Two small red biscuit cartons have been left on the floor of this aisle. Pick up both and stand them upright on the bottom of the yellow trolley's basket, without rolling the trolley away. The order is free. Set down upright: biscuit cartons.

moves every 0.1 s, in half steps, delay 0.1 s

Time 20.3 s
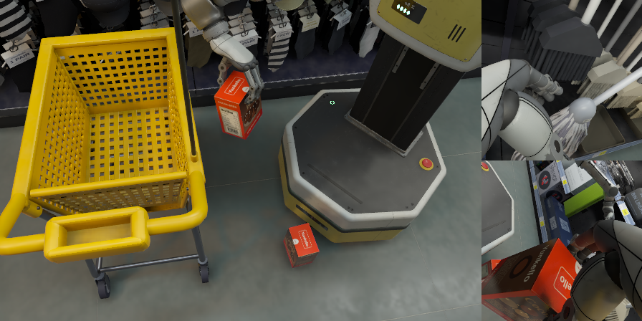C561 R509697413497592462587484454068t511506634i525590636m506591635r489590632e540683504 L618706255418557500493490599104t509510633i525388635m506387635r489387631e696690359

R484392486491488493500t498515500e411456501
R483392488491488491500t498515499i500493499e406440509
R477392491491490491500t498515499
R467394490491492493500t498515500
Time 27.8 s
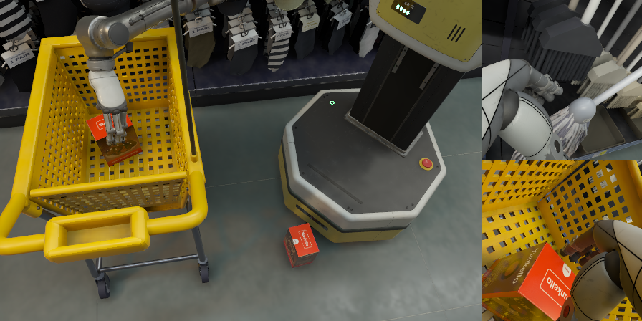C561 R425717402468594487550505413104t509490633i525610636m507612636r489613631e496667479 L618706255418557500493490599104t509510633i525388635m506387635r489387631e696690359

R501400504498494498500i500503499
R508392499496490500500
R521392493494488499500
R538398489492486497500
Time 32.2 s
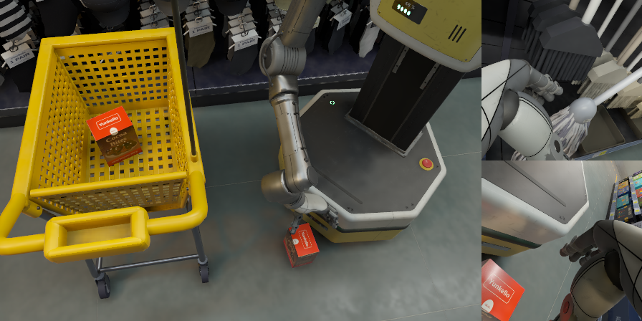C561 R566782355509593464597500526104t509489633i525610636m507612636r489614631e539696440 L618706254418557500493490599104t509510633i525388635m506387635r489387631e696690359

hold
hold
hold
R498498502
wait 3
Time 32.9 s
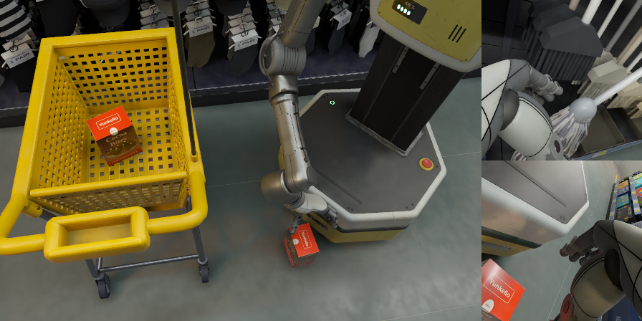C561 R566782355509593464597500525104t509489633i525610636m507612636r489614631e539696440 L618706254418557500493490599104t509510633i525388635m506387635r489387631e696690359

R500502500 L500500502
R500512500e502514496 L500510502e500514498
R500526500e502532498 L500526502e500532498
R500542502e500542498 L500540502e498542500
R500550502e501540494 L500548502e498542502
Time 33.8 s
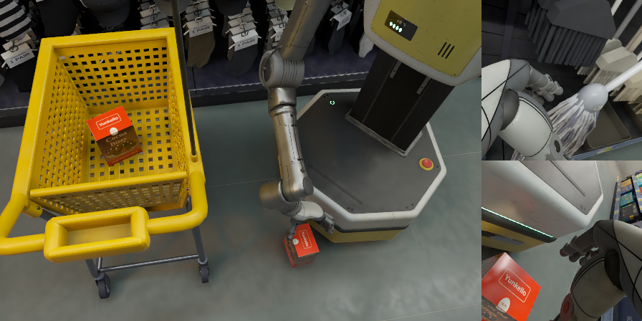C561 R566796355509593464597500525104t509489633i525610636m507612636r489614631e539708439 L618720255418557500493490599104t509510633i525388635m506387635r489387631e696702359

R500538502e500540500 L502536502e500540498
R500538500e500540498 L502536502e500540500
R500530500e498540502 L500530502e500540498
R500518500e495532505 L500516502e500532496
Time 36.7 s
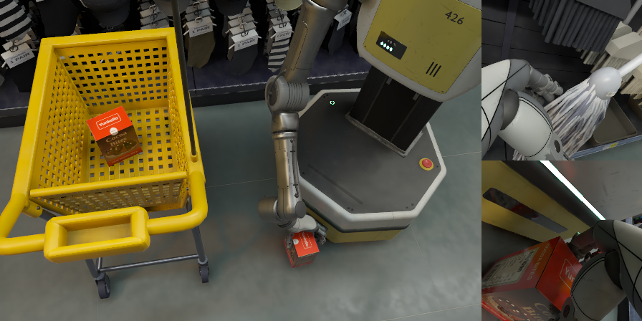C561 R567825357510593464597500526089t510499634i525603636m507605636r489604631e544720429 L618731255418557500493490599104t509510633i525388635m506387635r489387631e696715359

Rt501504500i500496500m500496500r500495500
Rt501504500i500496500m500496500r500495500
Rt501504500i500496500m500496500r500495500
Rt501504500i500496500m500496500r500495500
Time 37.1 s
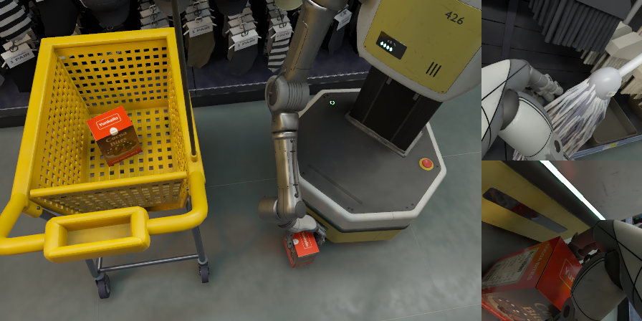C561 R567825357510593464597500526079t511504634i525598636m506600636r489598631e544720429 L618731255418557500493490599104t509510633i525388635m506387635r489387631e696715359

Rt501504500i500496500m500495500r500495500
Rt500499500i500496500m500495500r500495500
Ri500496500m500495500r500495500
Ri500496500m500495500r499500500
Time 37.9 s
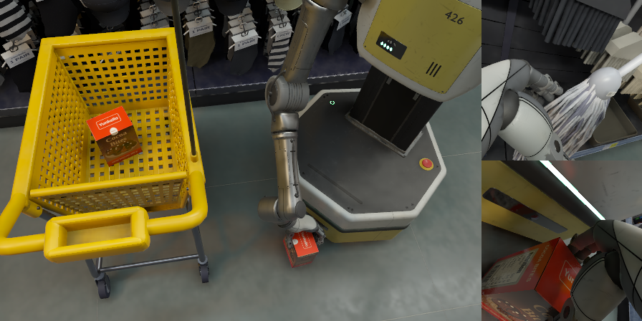C561 R567825357510593464597500526071t511503634i525590636m506590636r489593631e544720429 L618731255418557500493490599104t509510633i525388635m506387635r489387631e696715359

Rt501517500i500495500m500498499r500498500
Rt501516500i499493499m500496499r500498500
Rt501515500i499491499m500493499
Rt500515499i499490499
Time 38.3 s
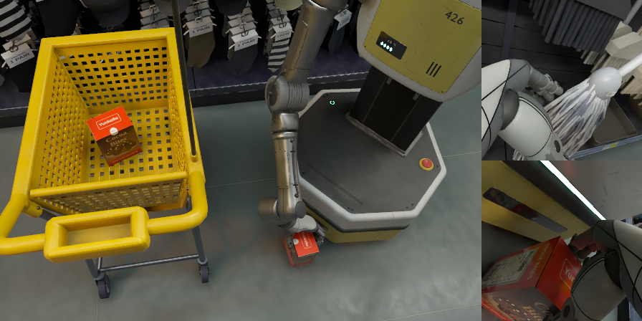C561 R567825357510593464597500526068t511507634i525591635m506591635r488592631e544720429 L618731255418557500493490599104t509510633i525388635m506387635r489387631e696715359

Rt500515500r500498500
Rt500515500r500498500
Rt500515500i500491500
Rt500515500r500498500
R500490502t500516500e502494500 L500490500e500492498
R500478502t500516499e502480500 L500478500e500480498
R500464500t500516499e500466498 L500464502e500466498
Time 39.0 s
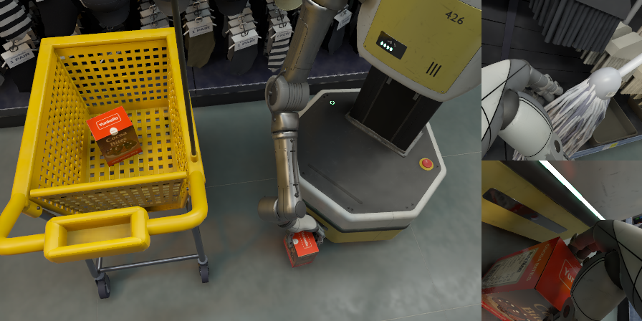C561 R567824357510593464597500526068t511506634i525590636m507590635r489591631e545719430 L618730254418557500493490599104t509510633i525388635m506387635r489387631e696714359

R500452500t500516499e498460504 L500452502e500460498
R500446500t500516499e497460510 L500446502e500458496
R500452502t500516500e497460506 L500452502e500460498
R500454502t500516500e500460502 L500454502e500460498
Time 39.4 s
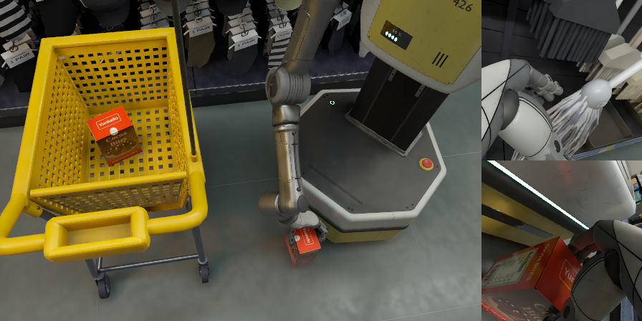C561 R567814357510593464597500526068t511506634i525590636m507590635r489591631e544711431 L618720254418557500493490599104t509510633i525388635m506387635r489387631e696706359

R500456500t500516500e500458500 L500456502e498458498
R502458500t500516499e500458498 L500458502e498460500
R502460500t500516499e500458496 L500460502e498460500
R500458500t500516499e500460498 L500458502e500460498
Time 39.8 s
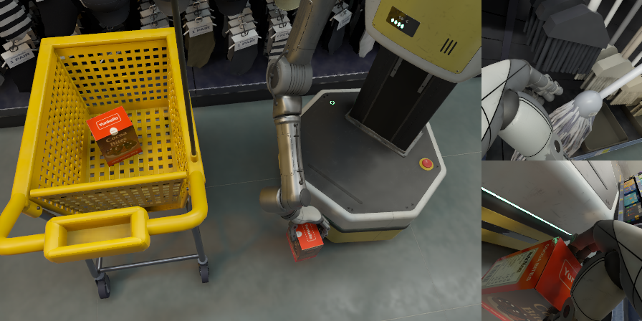C561 R567805357510593464597500526068t511506634i525590636m507590635r489591631e544702431 L618711255418557500493490599104t509510633i525388635m506387635r489387631e696697359

R500456500t500516500e500460500 L500456502e500460498
R500458502t500516500e500460500 L500458502e498460498
R500460502t500516500e500458498 L500458502e498460500
R500466500t500516499e503458490 L500466502e498460500
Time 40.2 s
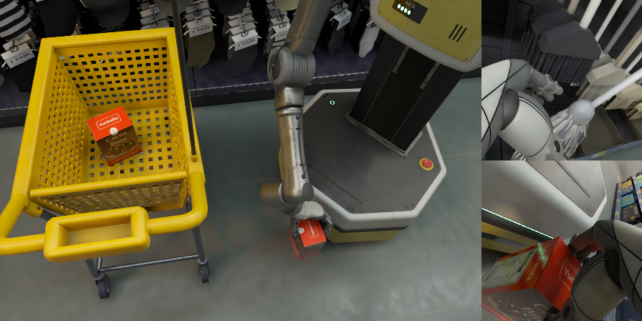C561 R568796357510593464597500526068t511506634i525590636m507590635r489591631e544694431 L618702255418557500493490599104t509510633i525388635m506387635r489387631e696688359

R500478500t500516499e506464485 L500478502e498468502
Rt500516499
Rt500516500
Rt500516500
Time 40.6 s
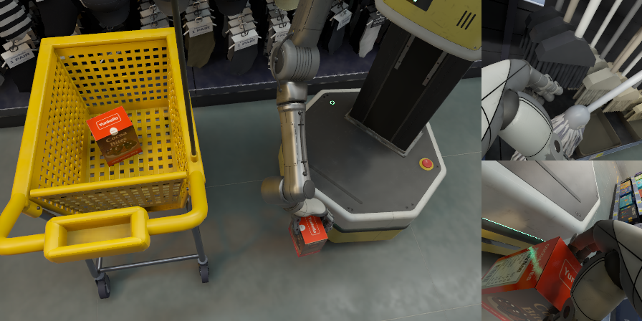C561 R567792357510593464597500526068t511506634i525590636m507590635r489591631e545687429 L618698255418557500493490599104t509510633i525388635m506387635r489387631e696682359

Rt500516500
Rt500516500m500495500
R500492502t500516499i499492499
R498480502t500516499
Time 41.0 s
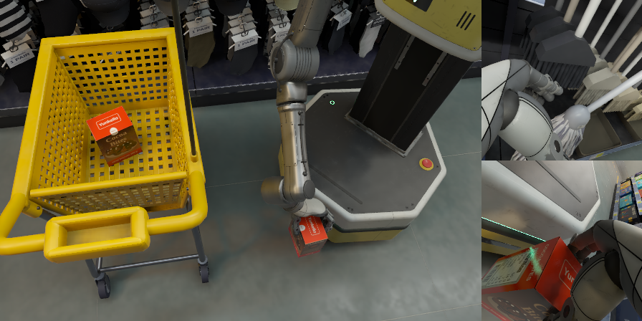C561 R567792357510593464597500526068t511506634i525590636m507590635r489591631e545687429 L618698255418557500493490599104t509510633i525388635m506387635r489387631e696682359

R494466503t500516499
R489452505t500515499
R483438508500502498500t500515500i499492500
R472422511t500515500
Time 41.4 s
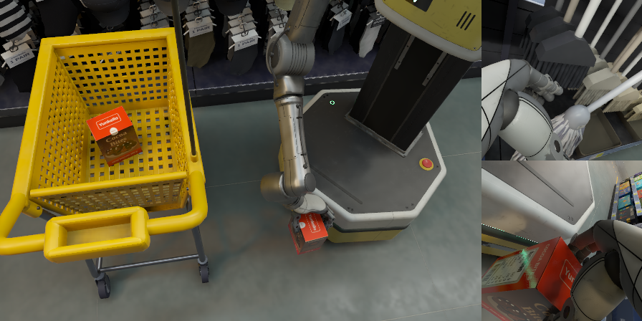C561 R566785357510593464597500526068t511506634i525590635m507591636r489591631e542688436 L618698255418557500493490599104t509510633i525388635m506387635r489387631e696682359

R464412514499504496500t500516500
R458406517499504496500t500516499
R455406519500504496500t500516499r501498500
R453406518500504496500t500515499
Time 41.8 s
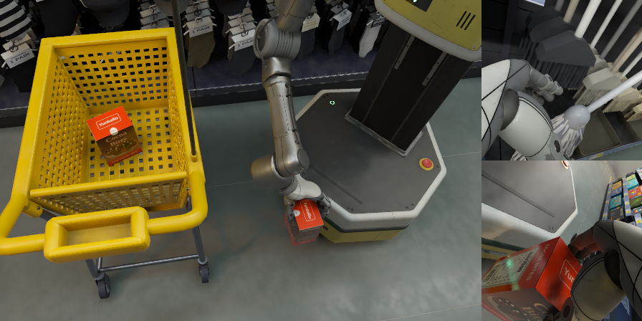C561 R559767360510593464597498523068t511506634i525590636m507591636r489591631e533687448 L618698255418557500493490599104t509510633i525388635m506387635r489387631e696682359

R453404518500504496500t499515499
R453404520500504496500t499515499r500498500e463482536
R453404522500504496500t499515499
R455404523501504494500t499515500
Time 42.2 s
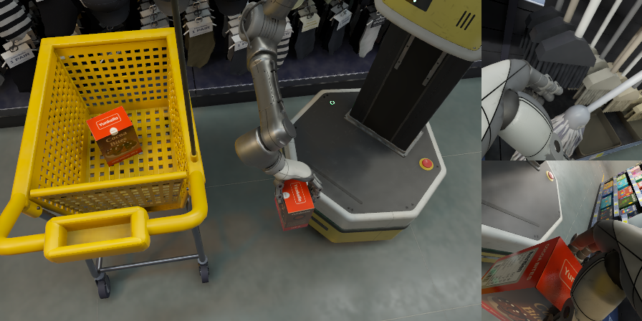C561 R549746364511592464598496520068t511506634i525590636m507591636r489591631e524683458 L618698255418557500493490599104t509510633i525388635m506387635r489387631e696682359

R455404523501504494500t499515500
R455406523500504496500t499516500
R455404525500504496500t499516499e461474523
R457404525500504496500t499516499
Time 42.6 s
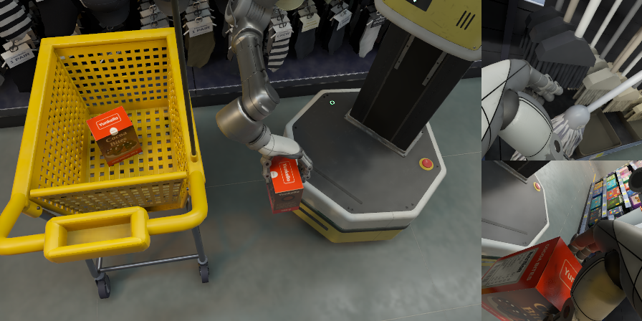C561 R539726369513592464598493517068t511506634i525590636m507591636r489591631e515677465 L618698255418557500493490599104t509510633i525388635m506387635r489387631e696682359

R459404525501502494500t499516499
R456404527501502494500t499515499
R456404529500504496500t499515499
R458404529500504496500t499515499e463464520
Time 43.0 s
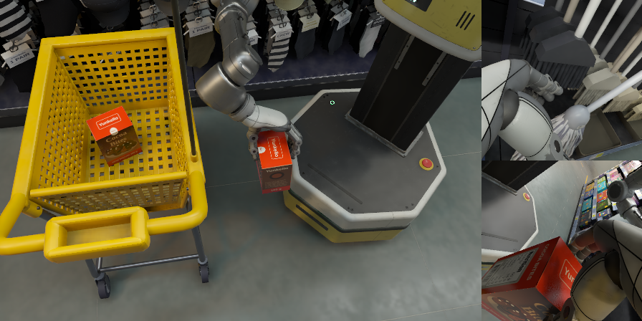C561 R530705375514592464598490515068t511506634i525590636m507591636r489591631e506670470 L618698255418557500493490599104t509510633i525388635m506387635r489387631e696682359

R460404529501504494500t499516500
R460406531t499516500
R460406533500502496500t499516500
R460404533501504494500t499516499
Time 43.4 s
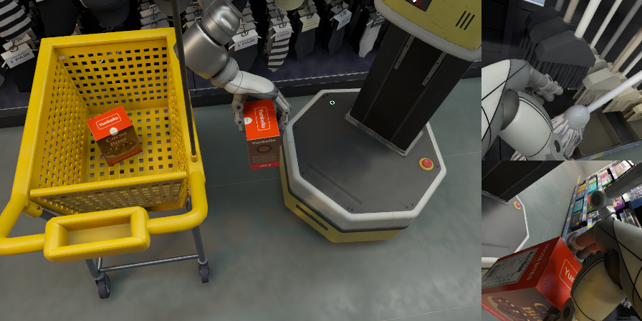C561 R521684381516592463599488512068t511506634i525590636m507591636r489591631e497661476 L618698255418557500493490599104t509510633i525388635m506387635r489387631e696682359

R456406533501504494500t499516499
R450410528500506496500t499516499
R441414523500508498500t499515499
R430422516500510498500t499515499
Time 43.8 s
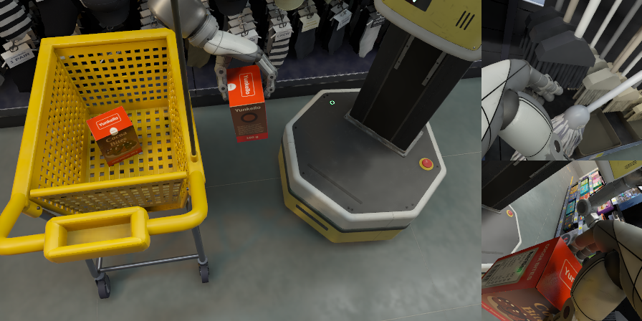C561 R511664388517591463599485508068t511506634i525590636m507591636r489591631e489650481 L618698255418557500493490599104t509510633i525388635m506387635r489387631e696682359

R418434508500512500500t499516499
R409448499500514502500t499516500
R404462492500516504500t499516500
R401474484501518506500t499516500
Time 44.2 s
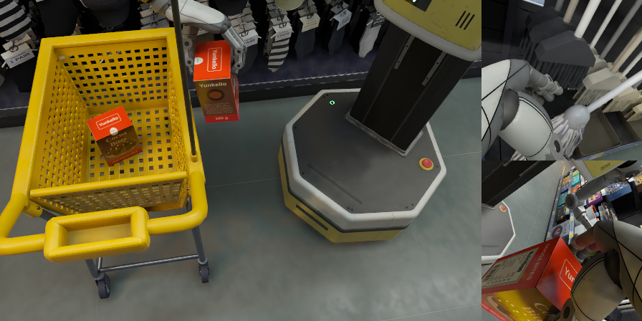C561 R493650390514591462599485499068t511506634i525590636m507591636r489591631e483639481 L618698255418557500493490599104t509510633i525388635m506387635r489387631e696682359

R402486478501518508500t499516499 L502498500
R400496474501518508500t499516499
R403508472501520508500t499516499
R407522470503522508500t499515499
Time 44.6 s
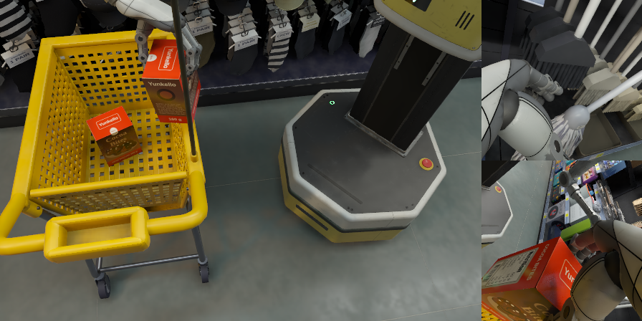C561 R471646385505592461598489486068t511506634i525590636m507591636r489591631e479634475 L618698255418557500493490599104t509510633i525388635m506387635r489387631e696682359

R415540473503522510500t499516499
R426562477503522510500t499516499
R442576479501522510500t499516500
R462586485501520508500t499515500
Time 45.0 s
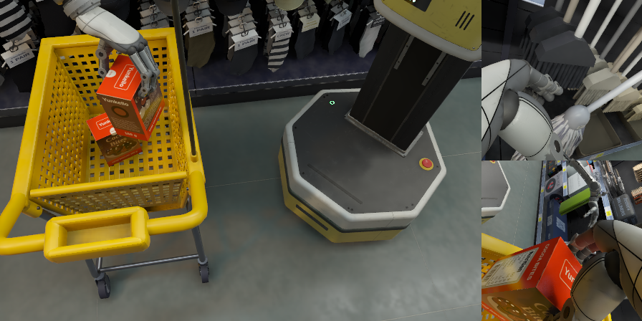C561 R452655379495593463595494471068t511506634i525590636m507591636r489591631e477634468 L618698255418557500493490599104t509510633i525388635m506387635r489387631e696682359

R479586493501518508500t499515500
R490576497501514506500t499516499i500492499
R498560498501510504500t499516499
R502542500501506504500t499516499
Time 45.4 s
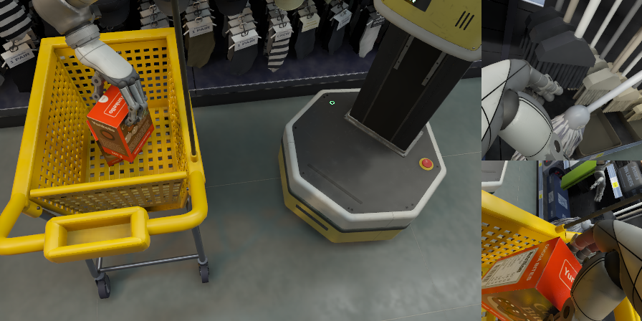C561 R445673377486593465591498459068t511506634i525590636m507591636r489591631e481641467 L618698255418557500493490599104t509510633i525388635m506387635r489387631e696682359

R502526500t499516500
Rt499516500
Rt499516500
Rt499516499
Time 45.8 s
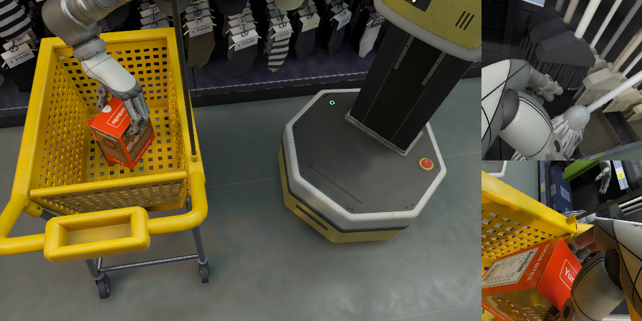C561 R444680377484593466590500456068t511506634i525590635m507591636r489591631e482644467 L618698255418557500493490599104t509510633i525388635m506387635r489387631e696682359

Rt499516499
Rt499516499
Rt499516499
R504496500t499516499
Rt499516500
Rt499516500
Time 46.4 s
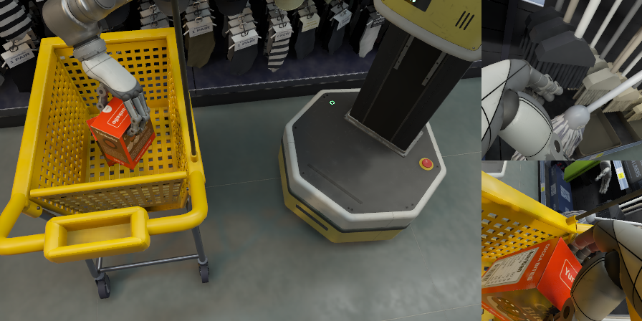C561 R445680377484593466590500456068t511506634i525590635m507591636r489591631e482644468 L618698255418557500493490599104t509510633i525388635m506387635r489387631e696682359

Rt499516500
Rt499516499i499492500
R502498502t499516499
R502508502t500516499
R502520500t499515500m499494499
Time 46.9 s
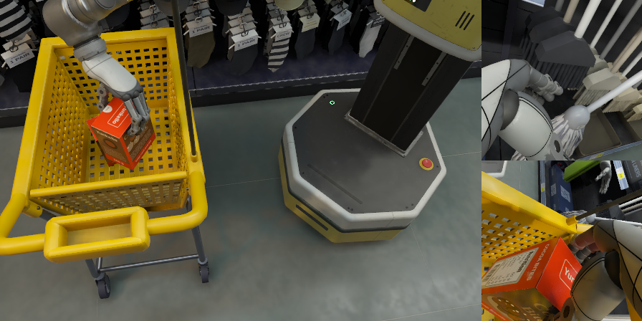C561 R445680377484593466590500456068t511506634i525590635m507591636r489591631e482644468 L618698255418557500493490599104t509510633i525388635m506387635r489387631e696682359

R502530500500502500500t499515500
R502536502t499515499
R502546502t500516499
R502552500t500516499m500495499
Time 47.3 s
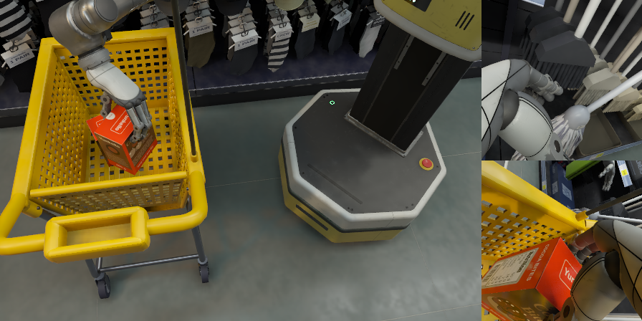C561 R445688377483593466589500455068t511506634i525590635m506590636r489591631e484647467 L618698255418557500493490599104t509510633i525388635m506387635r489387631e696682359

R502560500t500516499
R500568500t499516499
R502570500t499516500r499498500
R502568502t499516500
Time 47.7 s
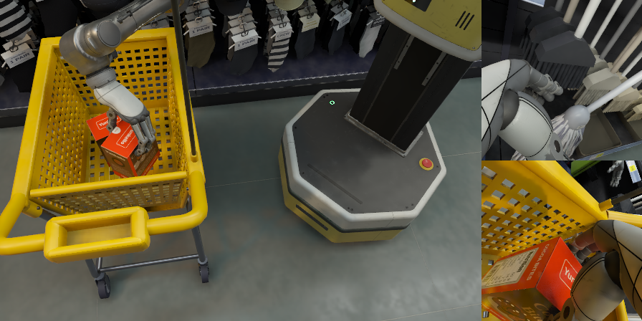C561 R445702377484593466590500456068t511506634i525590636m506591636r489591631e487652465 L618698255418557500493490599104t509510633i525388635m506387635r489387631e696682359

R502564502t499516500
R502556502t499516499
R502548500t499516499
R500540500t499516499
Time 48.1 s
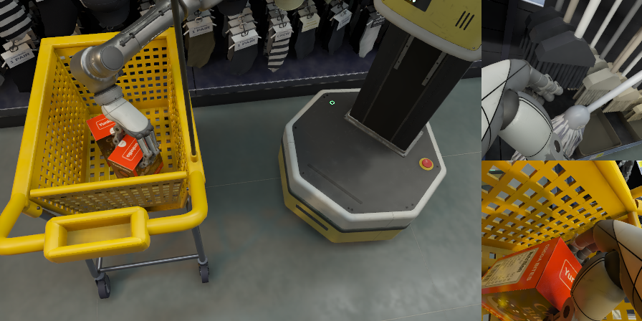C561 R445716377484593466590499455068t511506634i525590636m506590636r488591631e490656462 L618698255418557500493490599104t509510633i525388635m506387635r489387631e696682359

R502532500t499516499
R502526502t499516499
R502518502t499516500
R502510500t499516500
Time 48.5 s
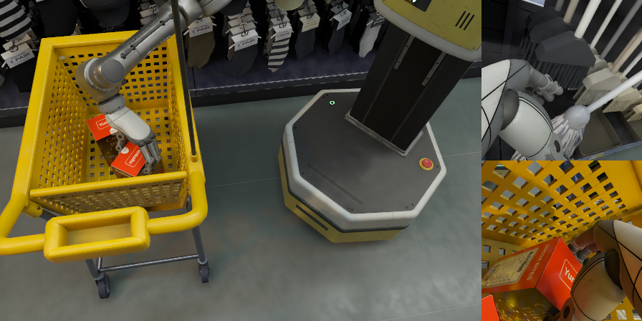C561 R445724377484593466590500455068t511506634i525590636m506590636r488591631e491658459 L618698255418557500493490599104t509510633i525388635m506387635r489387631e696682359

R502504500t499516500
Rt499516499r501498499
Rt499516499
Rt499516499
Rt499513500i500493500r500498500
Rt499505500i500497500m500498500r500499500
R500500502t500499500i500501500m500501500r500500501
Rr500501500
R500498502i500501500m500501500r500501500
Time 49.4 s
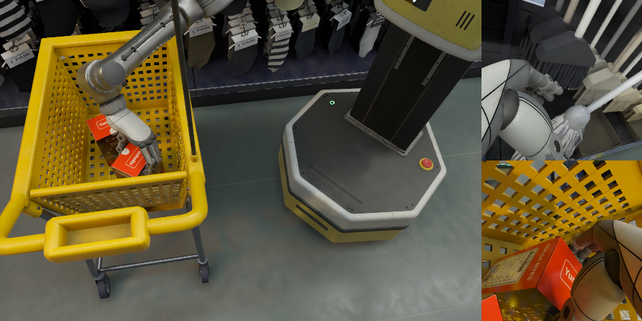C561 R445725377483593466590500455071t511505634i525591635m506592635r489591631e491658458 L618698255418557500493490599104t509510633i525388635m506387635r489387631e696682359

Rt500499500i500501500m500501500r500501500
Rt500498500i500502500m500502500r500503500
Rt499494500i500507500m500508500r500507500
Rt499492500i500511500m500511500r500511500
Rt499491500i500512500m500512500r500512500
R502496500t499491500i500511500m500511500r500512500
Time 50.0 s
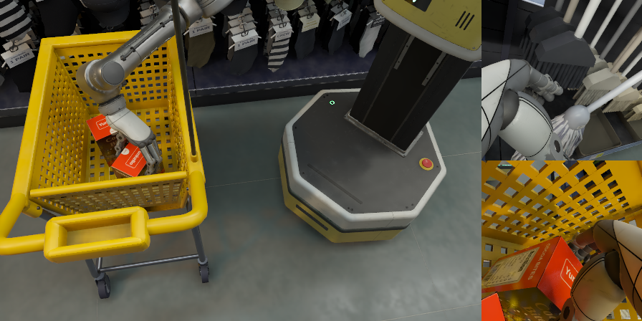C561 R445725377483593466590500455088t510497634i525601636m506601636r489601631e491658458 L618698255418557500493490599104t509510633i525388635m506387635r489387631e696682359

R500488500m500510500r500510500
R500476502i500505499
R498456502
R498440504
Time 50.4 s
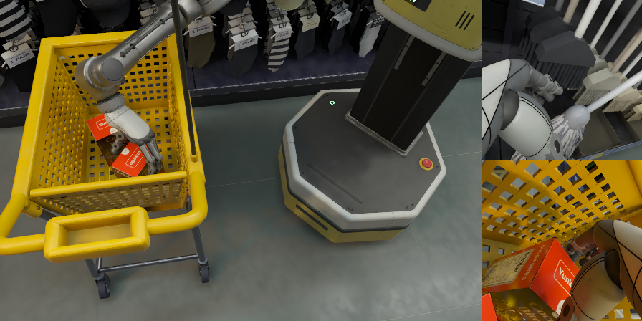C561 R445721377483593466590500455104t509490633i525611635m507613636r489613631e491658459 L618698255418557500493490599104t509510633i525388635m506387635r489387631e696682359

R496422503
R494408503
R491396505
R495390505
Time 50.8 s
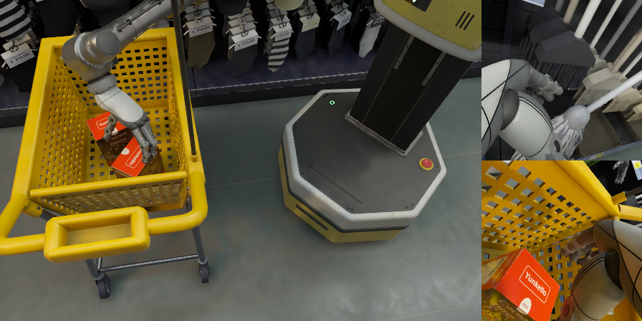C561 R443703378483593466589500455104t509490633i525612635m507613636r489613631e488653464 L618698255418557500493490599104t509510633i525388635m506387635r489387631e696682359

R501390506
R507390509
R522394517499498496500
R537400525497498496500
